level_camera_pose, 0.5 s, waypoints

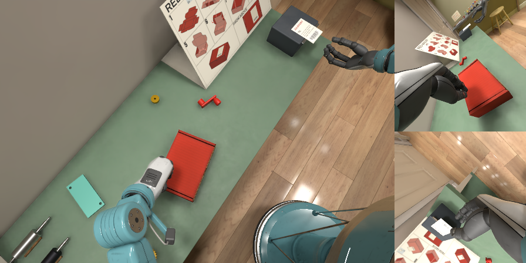R 429 686 518, -77 0 64, 0 100 0, 24, tips 15 27 124, 21 66 125, 4 66 125. L -81 658 98, 2 100 8, -31 9 -95, 0, tips 14 -42 124, 22 -51 126, 5 -51 125. Base. Camera 770, 0 95 32, 100 0 0
R607671380423500564500600500024t500500500i500500500m500500500 L480664275502600508469509405000t500500500i500500500m500500500 B500500500

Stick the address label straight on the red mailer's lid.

R598674388423499564499600500024m499501501 L480664275503600508469508405000t501497500i499503499
